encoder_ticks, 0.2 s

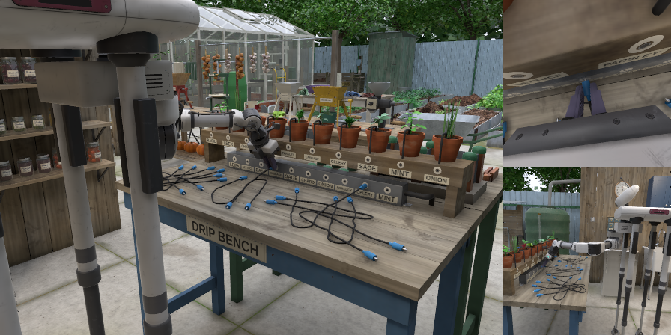R joints -66 88 92 103 -67 -64 -42, 843 130 57, 52 1 -85, 1 -100 -1, 13. Torso joints 610. Base. Camera -272 -781 438, 71 65 -26, 67 -74 -1
1297,3054,3097,3216,1283,1319,1566,13,610,0,0,2048

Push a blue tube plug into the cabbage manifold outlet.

1302,3051,3098,3209,1294,1328,1564,0,610,0,0,2048
